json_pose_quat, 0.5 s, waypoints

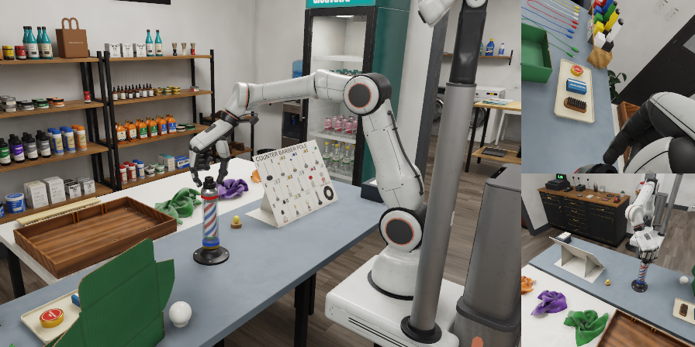R 648 167 277, -1 -1 -100, 42 91 -1, 27, tips 21 33 176, 21 100 178, 9 62 105, -14 57 94, -31 55 85. Base. Camera -293 992 714, 63 -71 -32, -75 -66 1
{"arm": {"position": [0.648, 0.167, 0.277], "rotation": [0.003, -0.217, -0.976, 0.004], "gripper": 0.027, "thumb": [0.021, 0.033, 0.176], "index": [0.021, 0.100, 0.178], "middle": [0.009, 0.062, 0.105], "ring": [-0.014, 0.057, 0.094], "little": [-0.031, 0.055, 0.085]}, "base": [0.000, 0.000, 0.000]}

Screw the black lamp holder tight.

{"arm": {"position": [0.649, 0.169, 0.274], "rotation": [0.006, 0.146, -0.989, 0.003], "gripper": 0.018, "thumb": [0.021, 0.038, 0.176], "index": [0.021, 0.094, 0.178], "middle": [0.009, 0.061, 0.105], "little": [-0.030, 0.055, 0.084]}}
